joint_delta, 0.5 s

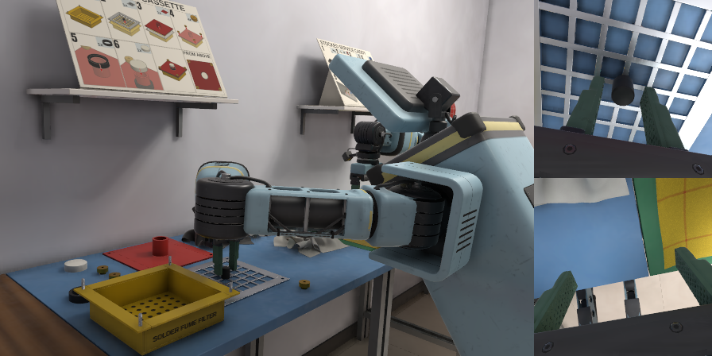R joints 141 43 -86 123 -71 96 -98, 404 -159 151, 0 0 -100, 0 -100 0, 100. L joints 128 55 -95 105 92 -88 50, 517 294 31, 0 0 -100, 1 -100 0, 38. Torso joints 302. Base. Camera -237 998 410, 66 -74 -15, -74 -67 4

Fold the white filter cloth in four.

R472496485478462489476480 L534458536506540447551500 B500500500
